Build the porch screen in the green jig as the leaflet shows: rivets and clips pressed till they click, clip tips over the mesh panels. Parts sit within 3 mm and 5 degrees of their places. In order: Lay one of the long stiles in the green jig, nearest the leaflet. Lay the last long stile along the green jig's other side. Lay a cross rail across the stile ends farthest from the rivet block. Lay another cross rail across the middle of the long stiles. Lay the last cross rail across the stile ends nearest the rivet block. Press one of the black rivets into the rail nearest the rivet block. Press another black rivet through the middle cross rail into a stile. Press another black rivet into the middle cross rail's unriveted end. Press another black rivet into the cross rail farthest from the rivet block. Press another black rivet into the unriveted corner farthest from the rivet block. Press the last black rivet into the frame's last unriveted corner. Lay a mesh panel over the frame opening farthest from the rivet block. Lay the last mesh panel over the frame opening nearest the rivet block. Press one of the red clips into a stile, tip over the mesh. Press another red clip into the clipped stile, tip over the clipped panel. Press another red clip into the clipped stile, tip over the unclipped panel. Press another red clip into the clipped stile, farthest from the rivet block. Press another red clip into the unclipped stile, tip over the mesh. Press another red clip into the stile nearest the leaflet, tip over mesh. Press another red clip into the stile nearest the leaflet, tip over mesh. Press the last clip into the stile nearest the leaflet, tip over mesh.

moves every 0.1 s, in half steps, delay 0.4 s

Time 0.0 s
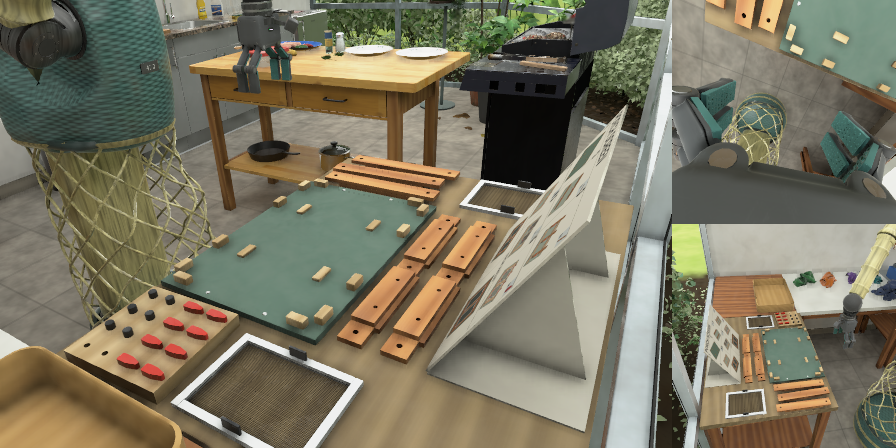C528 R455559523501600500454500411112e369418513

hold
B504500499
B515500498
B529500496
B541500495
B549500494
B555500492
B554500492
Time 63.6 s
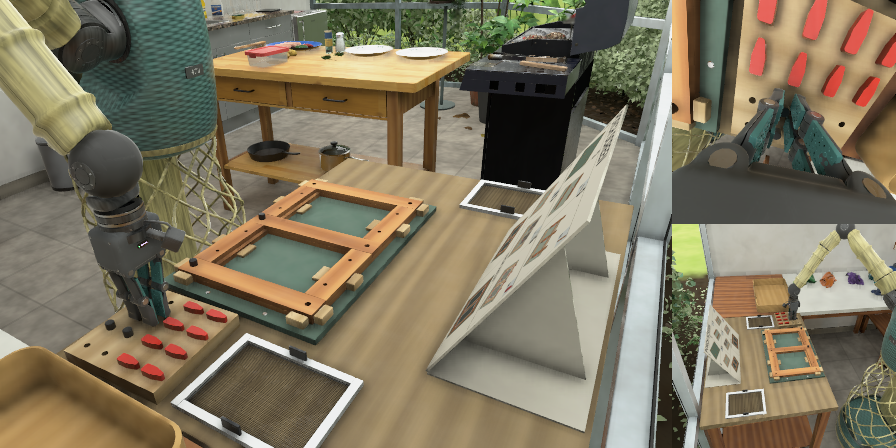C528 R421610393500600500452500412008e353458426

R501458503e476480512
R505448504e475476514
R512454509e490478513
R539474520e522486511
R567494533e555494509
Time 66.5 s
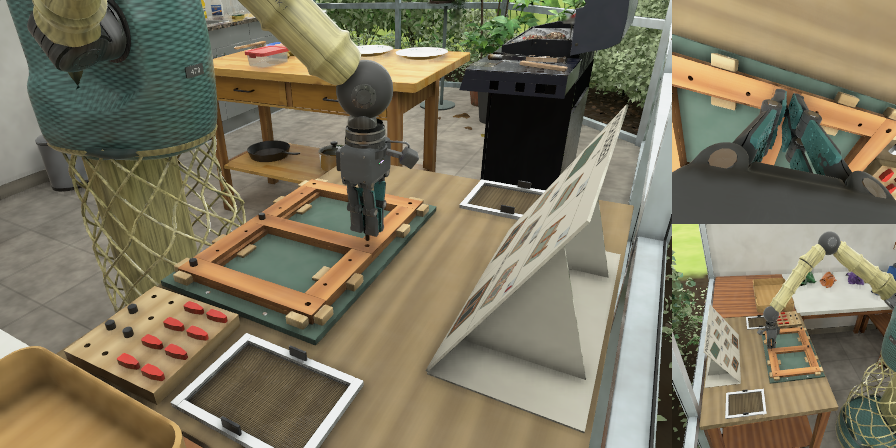C528 R505601435500600500448500415007e419461449

R500522500
R500522500
R500518500
R500522500
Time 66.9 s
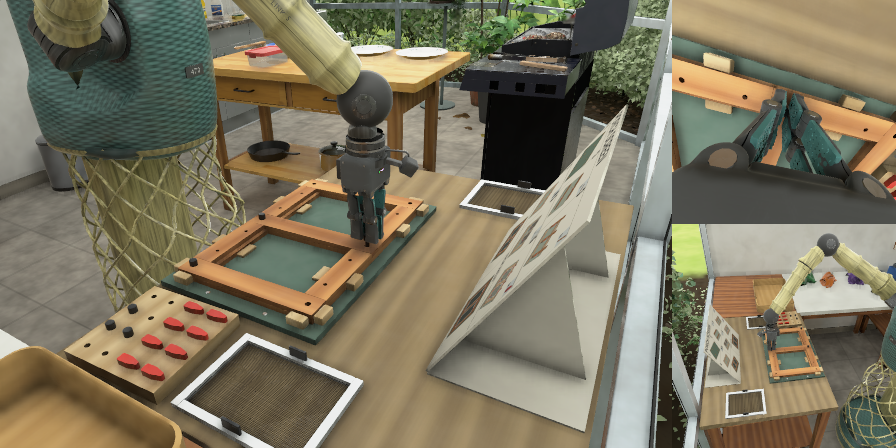C528 R505604435500600500448500415007e421463449

hold
R500524500
hold
hold
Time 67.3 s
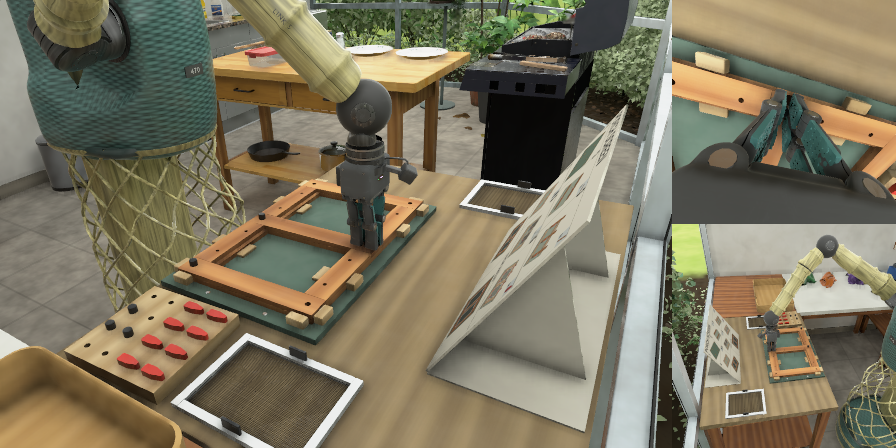C528 R505607435500600500448500415007e422465448

R500512500
R500504500500500500521
R500502500
hold
R500500500
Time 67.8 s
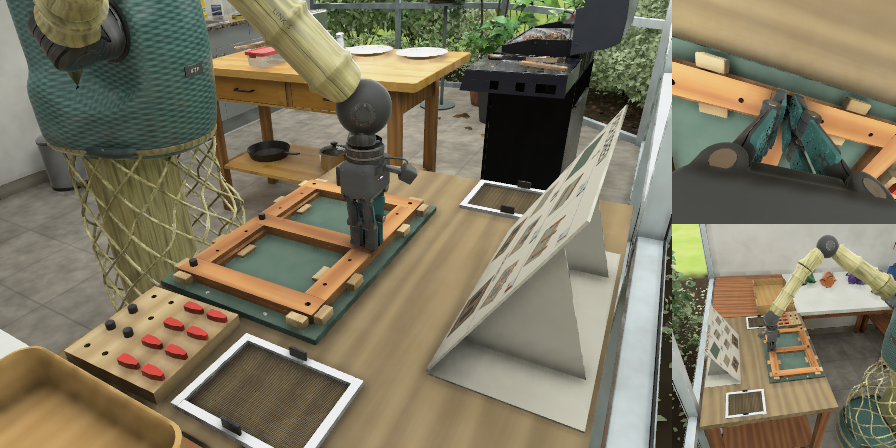C528 R505607435500600500448500415007e422465449

R500494500
R497476501e484488496
R490458498
R465460486500498500500
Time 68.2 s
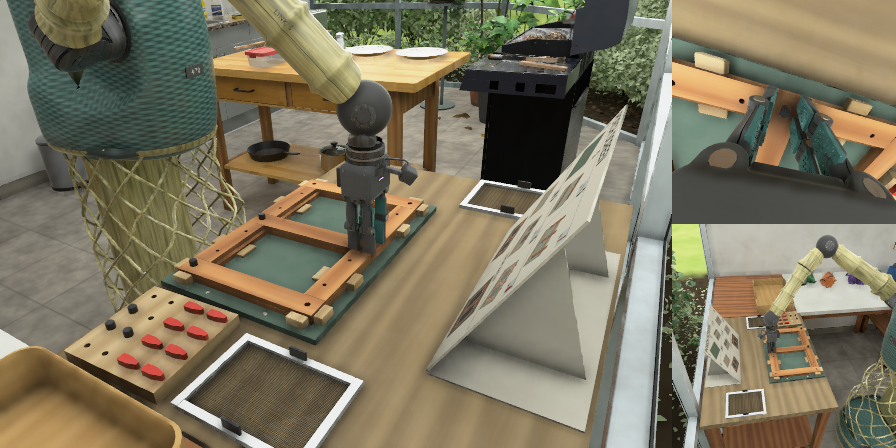C528 R505608435500600500448500415028e422465449

R437474473
R408488461
R387494453500498500500e413472464
R378498450e406478461
